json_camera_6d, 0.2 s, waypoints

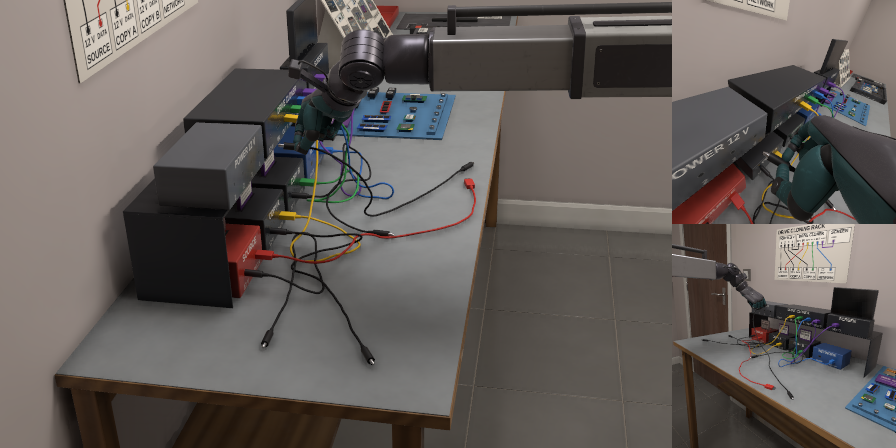R -64 -120 1486, -39 86 34, -11 -41 91, 0, tips 18 38 105, 20 56 104, 7 32 69, -8 29 63, -17 31 56. Base. Camera 777, -4 -89 -46
{"arm": {"position": [-0.064, -0.120, 1.486], "rotation": [-0.914, -0.318, -0.251, -0.108, -0.406, 0.907], "gripper": 0.000, "thumb": [0.018, 0.038, 0.105], "index": [0.020, 0.056, 0.104], "middle": [0.007, 0.032, 0.069], "ring": [-0.008, 0.029, 0.063], "little": [-0.017, 0.031, 0.056]}, "base": [0.000, 0.000, 0.000]}

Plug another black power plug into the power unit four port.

{"arm": {"position": [-0.071, -0.123, 1.495], "rotation": [-0.911, -0.394, -0.120, 0.061, -0.417, 0.907], "gripper": 0.000, "thumb": [0.021, 0.059, 0.088], "index": [0.023, 0.040, 0.091], "middle": [0.007, 0.033, 0.070], "ring": [-0.008, 0.029, 0.062], "little": [-0.017, 0.031, 0.057]}, "base": [0.000, 0.000, 0.000]}
